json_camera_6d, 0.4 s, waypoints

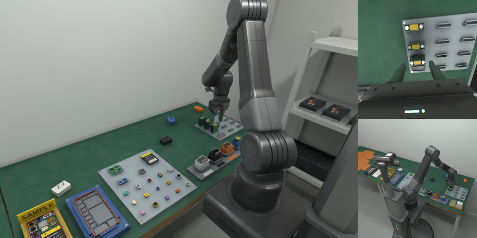R 191 10 1174, -7 87 49, 74 -28 61, 61. Base. Camera 643, 6 -87 -48
{"arm": {"position": [0.191, 0.010, 1.174], "rotation": [-0.664, -0.402, 0.630, 0.745, -0.282, 0.605], "gripper": 0.061}, "base": [0.000, 0.000, 0.000]}

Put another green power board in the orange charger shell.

{"arm": {"position": [0.189, 0.024, 1.183], "rotation": [-0.664, -0.401, 0.631, 0.745, -0.280, 0.606], "gripper": 0.021}, "base": [0.000, 0.000, 0.000]}
